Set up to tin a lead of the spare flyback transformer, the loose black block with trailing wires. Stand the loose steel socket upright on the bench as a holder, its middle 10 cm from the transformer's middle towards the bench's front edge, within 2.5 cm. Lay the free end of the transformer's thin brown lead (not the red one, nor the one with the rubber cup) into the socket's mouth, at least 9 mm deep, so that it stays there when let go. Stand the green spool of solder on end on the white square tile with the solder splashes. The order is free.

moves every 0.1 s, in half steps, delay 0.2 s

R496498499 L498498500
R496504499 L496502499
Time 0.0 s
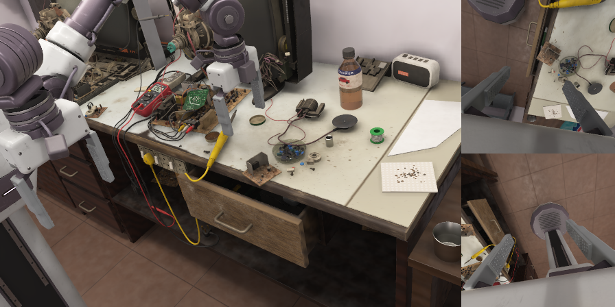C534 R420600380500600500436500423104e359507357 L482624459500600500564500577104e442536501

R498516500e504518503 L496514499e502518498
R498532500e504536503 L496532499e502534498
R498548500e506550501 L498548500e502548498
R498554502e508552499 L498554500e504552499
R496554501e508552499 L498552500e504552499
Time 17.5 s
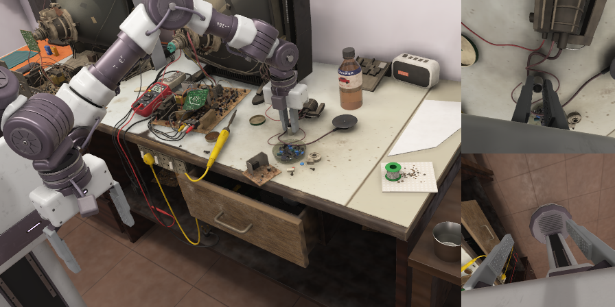C534 R420625380500600500436500423104e359532357 L508671508500600500580500440019e452564490

hold
hold
hold
L496474501502498500500
L492454499502494498500
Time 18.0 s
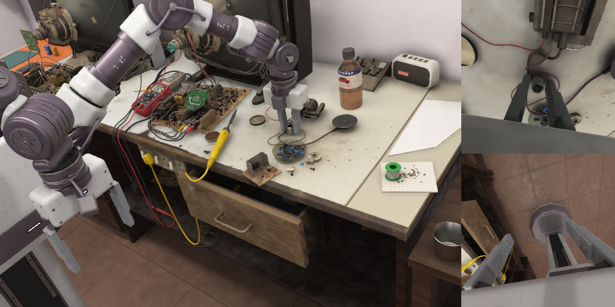C534 R420625380500600500436500423104e359532357 L508672508500600500580500440029e452564490

L484452497505484497500
L473472493509474498500
L469490494511466498500
L469500492511464498500
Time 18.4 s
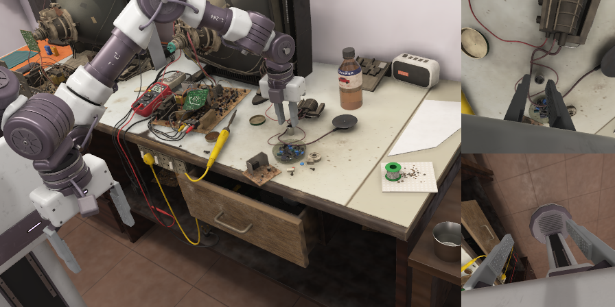C534 R420625380500600500436500423104e359532357 L506665507501600502584500446029e449560489

L467504494511464498500
L467504494511464498500
L467504494511464498500e496490487
L467504492511466496500
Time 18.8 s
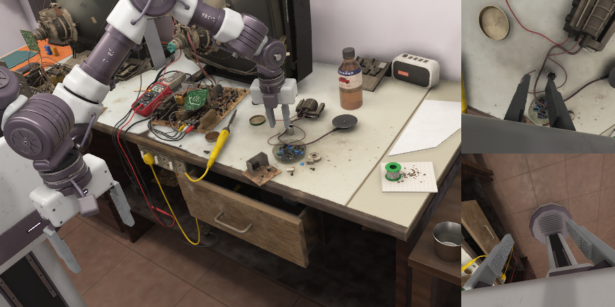C534 R420625380500600500436500423104e359532357 L500665506501600510595502468029e446555488

L465504492511466498500e496496499
L467504492509466498500e496502511
L470504495509468498500e498504512
L474504497507474497500e500506510
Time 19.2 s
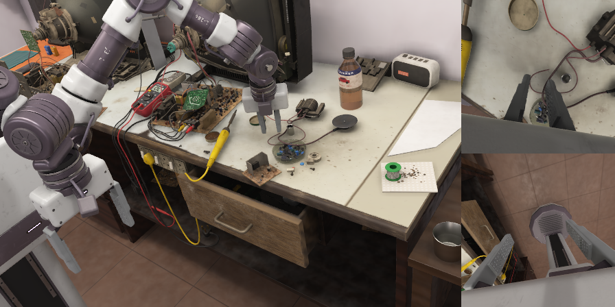C534 R420625380500600500436500423104e359532357 L494666504500599517600501492029e445553486

L484500497504484499500e503506507
Le504506503
hold
hold
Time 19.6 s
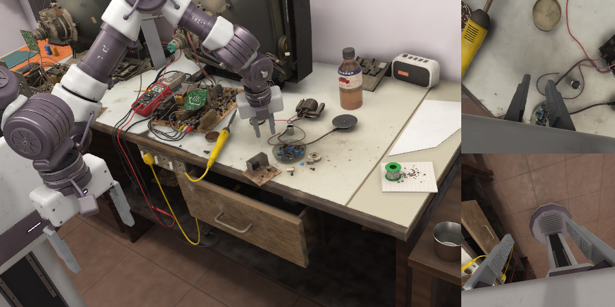C534 R420625380500600500436500423104e359532357 L490667504499598521600500507029e444553489

L496510499500496500485
L494522497500492500500
L494530497
L498528498
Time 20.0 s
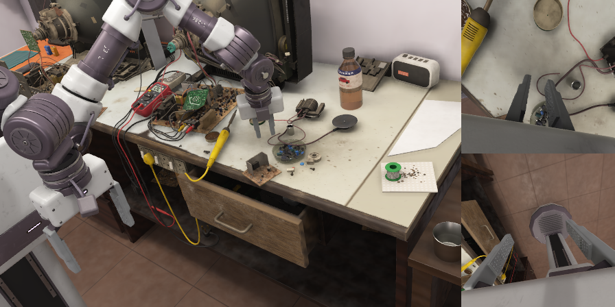C534 R420625380500600500436500423104e359532357 L490669504498598521600500510020e445555489

L498520500
L498514500
L498506500
hold
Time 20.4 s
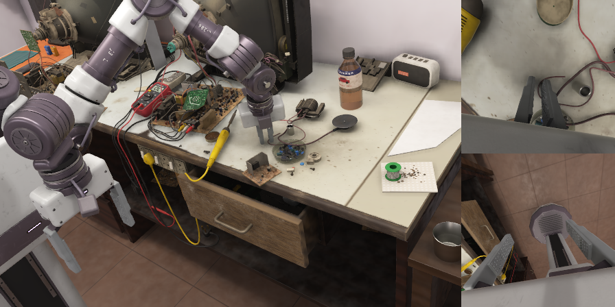C534 R420625380500600500436500423104e359532357 L490674503497598521599500511014e447558490

hold
L496504499500500500493
L496506499500500500493
L496506499500500500493
L498506500500500500490
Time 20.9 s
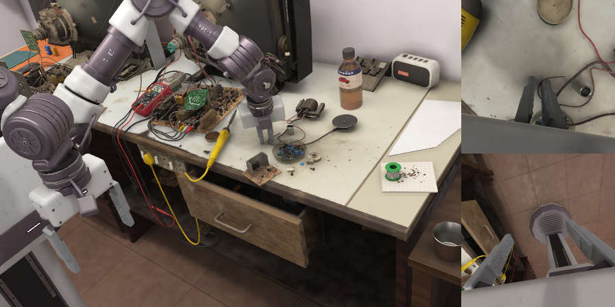C534 R420625380500600500436500423104e359532357 L490674503498598521599500511013e447558490

hold
hold
hold
L502484502496508501500
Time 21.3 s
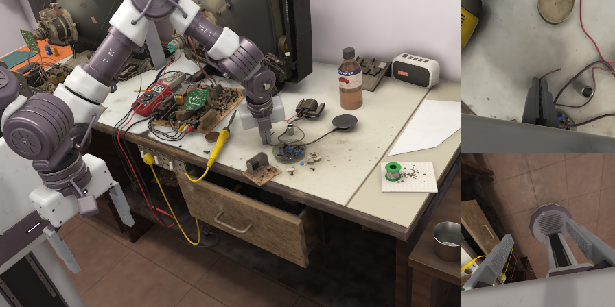C534 R420625380500600500436500423104e359532357 L490675503498598521599500511002e447558490

L506466501491516504500
L510442502485526505500
L508430499483530505500
L512436500481534505500
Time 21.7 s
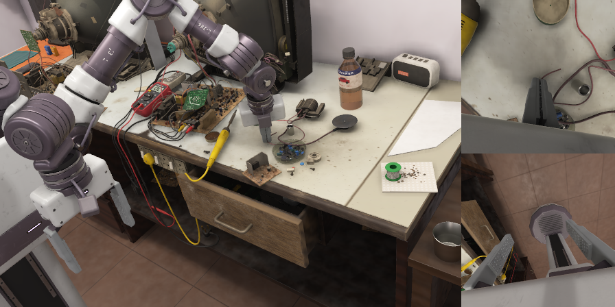C534 R420625380500600500436500423104e359532357 L491671504497598517600502504001e444556491

L518450501480534507500
L522468504480534509500
L524478504480534509500
L522486504480534507500
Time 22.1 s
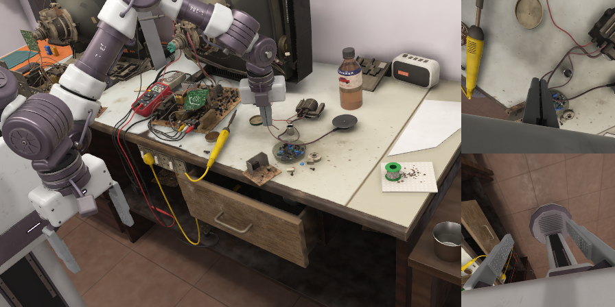C534 R420624380500600500436500423104e358532357 L494661504496600507599505484001e441553492

L522488504480534507500
L524490504480534507500
L524492504480534507500
L526494505480534507500
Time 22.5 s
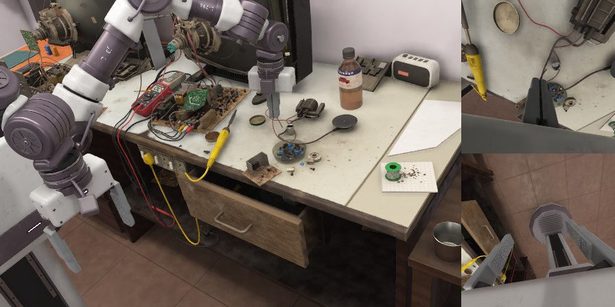C534 R420625380500600500436500423104e358532357 L499657505490599493590506458001e446558492

L524494504481534505500
L520494504483530505500
L516492503485526503500
L508494503489516502500
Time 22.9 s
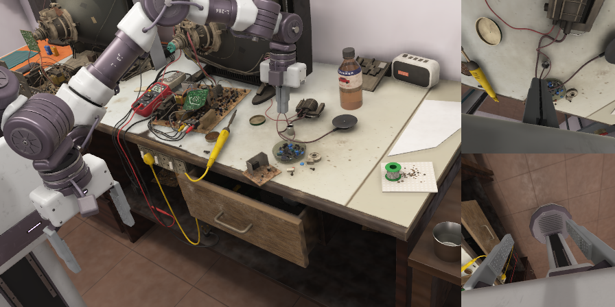C534 R420625380500600500436500423104e358532357 L505656506483597483578503437001e452566491

hold
hold
hold
hold
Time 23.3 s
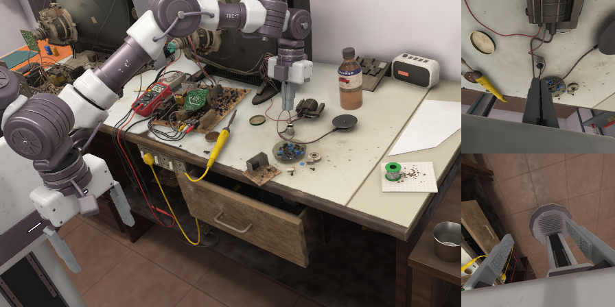C534 R420625380500600500436500423104e358532357 L506656506480596479571500430001e454570492

L495500503
L493506505
L491512502
L494518499
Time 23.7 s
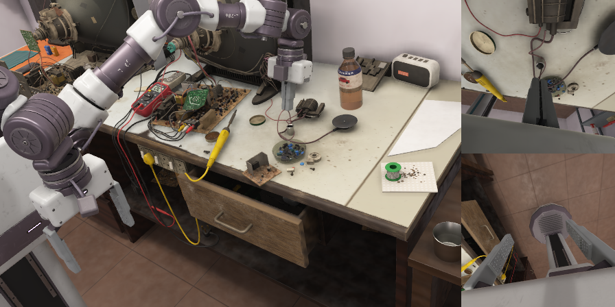C534 R420625380500600500436500423104e358532357 L506656507480596479572500430001e454570492

L495522495
L497522495502500498500
L501518492510500492500
L506514491517500483500
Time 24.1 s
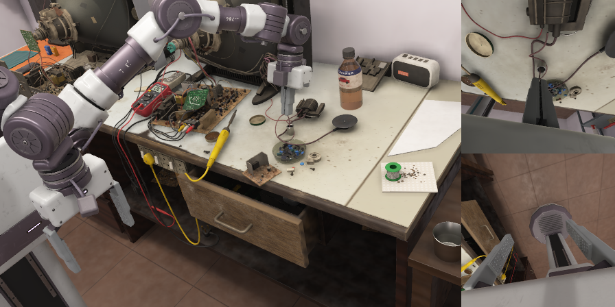C534 R420625380500600500436500423104e358532357 L506660506480596479572500430001e454571492

L508510487522500478500
L508510489523500476500
L508510491522500478500
L510510492522500478500
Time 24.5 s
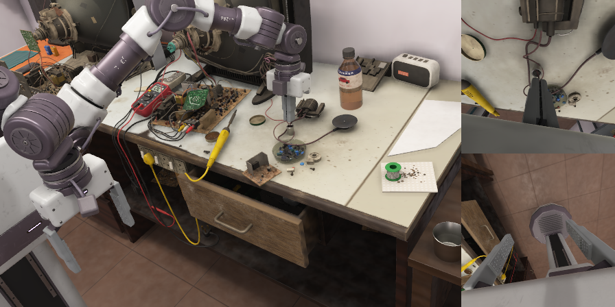C534 R420625380500600500436500423104e358532357 L507663504490599490572500430001e452566491

L510508490523500476500e495472471
L508506489522500478500
L497500493515500486500
L488496500
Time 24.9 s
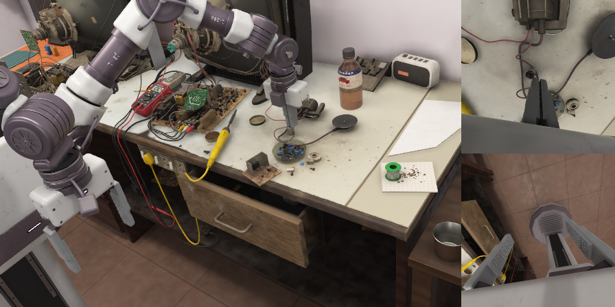C534 R420625380500600500436500423104e359532357 L510666503507599508572500430001e449558485

L483492505500500498500
L483492505
L487494502
hold
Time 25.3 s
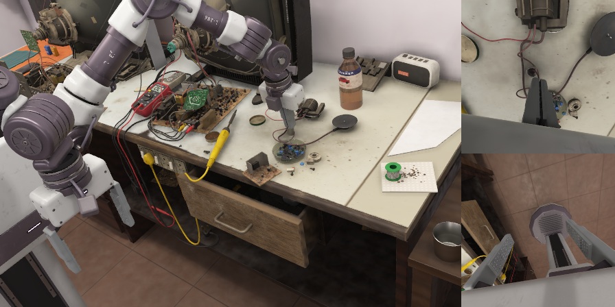C534 R420625380500600500436500423104e359532357 L507665503510599510572500430001e447555485

L496498499
hold
hold
L496494499500500500540
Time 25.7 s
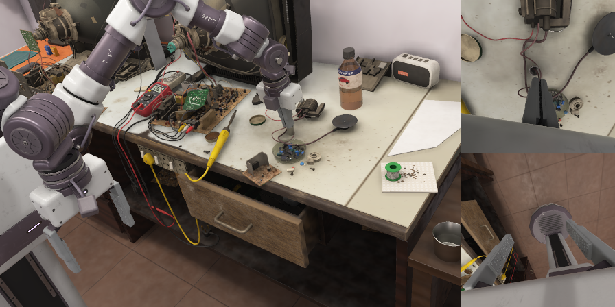C534 R420625380500600500436500423104e359532357 L507665503510599510572500430001e447555485

L498492500500500500540
L498490500500500500540
L498488500500500500540
L498488500500500500537
L498490500
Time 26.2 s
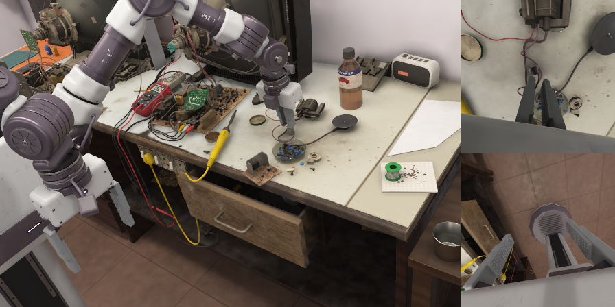C534 R420625380500600500436500423104e359532357 L507664503510599510572500430021e447554484

L498492500
hold
hold
hold
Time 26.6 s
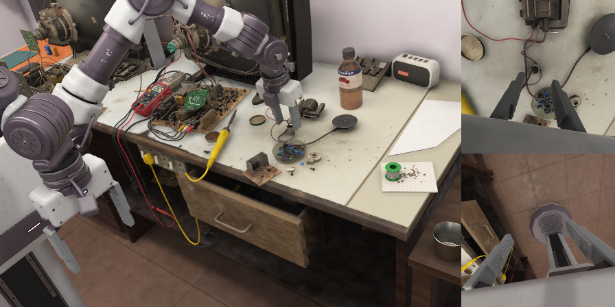C534 R420625380500600500436500423104e359532357 L507663503509599510572500430054e446553484

L496478501
L495458503e483486505
L488434508e468476517
L481426515e463476526
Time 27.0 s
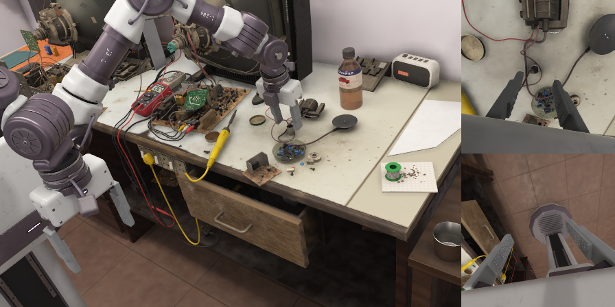C534 R420625380500600500436500423104e359532357 L507660503509599510572500430054e444552484

L476430520e460478527
L476444520e469486525
L483466515
hold
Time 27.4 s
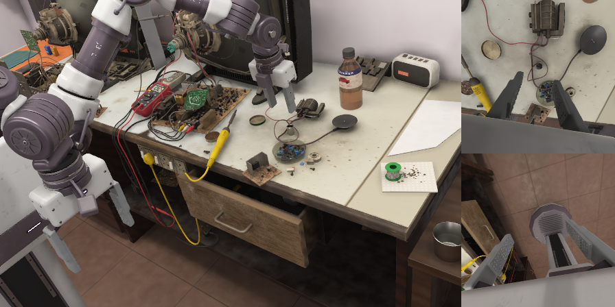C534 R420624380500600500436500423104e359532357 L504649505510599510572500430054e438548488

hold
hold
hold
hold
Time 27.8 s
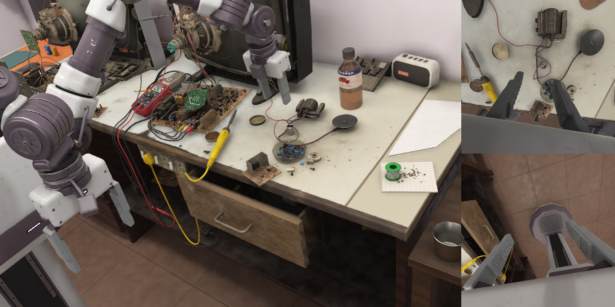C534 R420625380500600500436500423104e359532357 L502645507509599510572500430054e435546490

hold
hold
hold
hold
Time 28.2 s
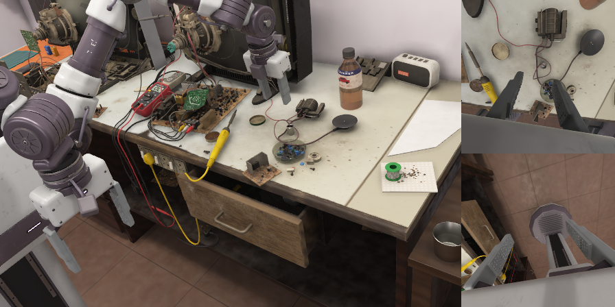C534 R420625380500600500436500423104e359532357 L502645507509599510572500430054e435546490

hold
hold
hold
hold
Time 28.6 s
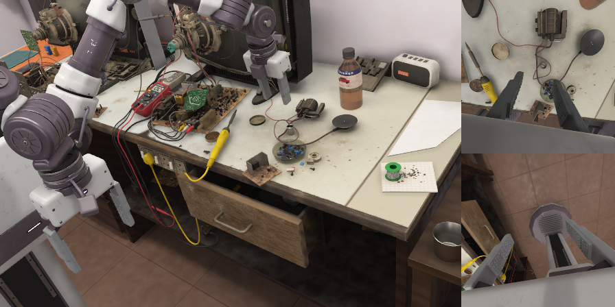C534 R420625380500600500436500423104e359532357 L502645507509599510572500430054e435546490

done
